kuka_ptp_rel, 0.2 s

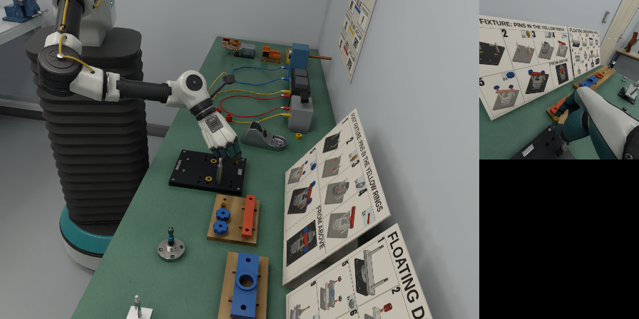R joints -15 66 101 17 -58 111, 443 -587 949, 44 6 -90, 26 -96 6, 2, tips 15 33 124, 16 57 125, 7 45 63, -10 43 56, -22 42 51. Torso joints 387. Base. Camera 272 -1353 1511, 19 79 -59, 98 -16 10

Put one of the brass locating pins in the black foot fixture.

PTP_REL {A1 -4.89, A2 1.35, A3 6.93, A4 -2.61, A5 -1.44, A6 4.74}
GRIP(0.0)
